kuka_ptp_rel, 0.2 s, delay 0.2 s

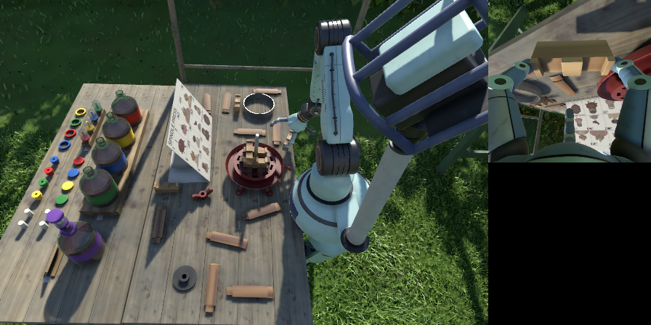R joints 88 41 133 100 30 137, 86 -388 97, 40 -16 -90, 76 61 23, 123, tips 0 -63 147, 60 36 146, -65 37 147. Torso joints 300. Base. Camera 290 618 1165, -1 -61 -79, -100 -2 3

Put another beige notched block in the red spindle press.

PTP_REL {A1 -1.23, A2 0.17, A3 -3.37, A4 -11.21, A5 -0.51, A6 5.61}
GRIP(108.5)
